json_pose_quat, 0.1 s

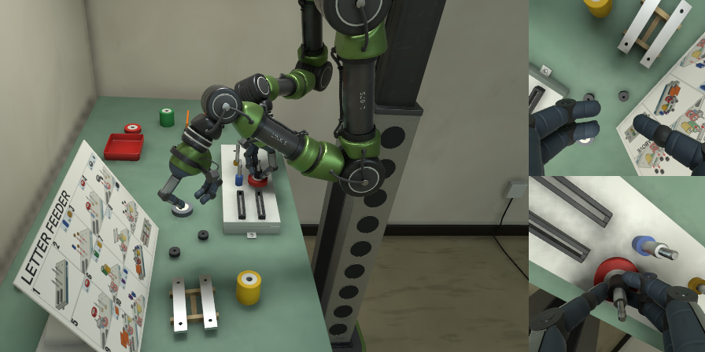R 180 -16 86, 6 -2 -100, 64 -76 5, 11, tips 0 -16 144, 12 14 146, -12 11 146. L 361 258 178, 0 0 -100, 84 54 0, 32, tips 0 25 130, 12 -24 131, -12 -24 131. Base. Camera 324 1027 773, -13 -82 -55, -99 9 9
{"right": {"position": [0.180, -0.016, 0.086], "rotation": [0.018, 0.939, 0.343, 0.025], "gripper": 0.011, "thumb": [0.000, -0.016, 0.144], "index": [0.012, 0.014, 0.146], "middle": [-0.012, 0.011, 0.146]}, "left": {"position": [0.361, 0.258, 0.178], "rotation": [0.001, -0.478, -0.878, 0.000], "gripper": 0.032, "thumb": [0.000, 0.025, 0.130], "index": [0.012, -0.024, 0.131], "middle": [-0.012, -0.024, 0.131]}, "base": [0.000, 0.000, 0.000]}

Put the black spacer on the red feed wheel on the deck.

{"right": {"position": [0.180, -0.015, 0.084], "rotation": [0.017, 0.939, 0.343, 0.025], "gripper": 0.000, "thumb": [0.000, -0.011, 0.143], "index": [0.012, 0.008, 0.144], "middle": [-0.012, 0.008, 0.145]}, "left": {"position": [0.361, 0.258, 0.177], "rotation": [0.001, -0.478, -0.878, 0.001], "index": [0.012, -0.025, 0.131]}}
